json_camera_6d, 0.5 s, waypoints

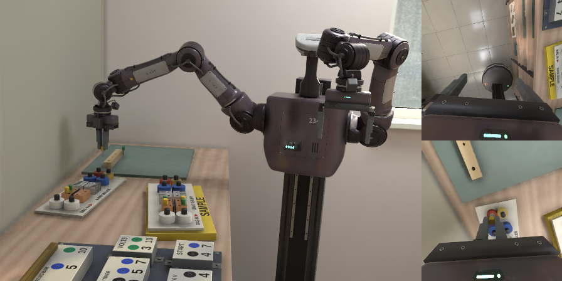R -409 22 1763, -5 97 23, 96 11 -27, 13. L 351 -11 1230, -5 97 22, -95 -11 29, 110. Base. Camera 560, 5 -97 -22
{"right": {"position": [-0.409, 0.022, 1.763], "rotation": [0.282, -0.203, 0.937, 0.958, 0.107, -0.266], "gripper": 0.013}, "left": {"position": [0.351, -0.011, 1.230], "rotation": [-0.303, 0.197, -0.933, -0.952, -0.110, 0.286], "gripper": 0.110}, "base": [0.000, 0.000, 0.000]}

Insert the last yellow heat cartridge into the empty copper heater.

{"right": {"position": [-0.410, 0.064, 1.577], "rotation": [0.733, -0.115, 0.671, 0.679, 0.195, -0.708], "gripper": 0.010}, "left": {"position": [0.351, -0.011, 1.230], "rotation": [-0.303, 0.196, -0.933, -0.952, -0.110, 0.286], "gripper": 0.110}, "base": [0.000, 0.000, 0.000]}
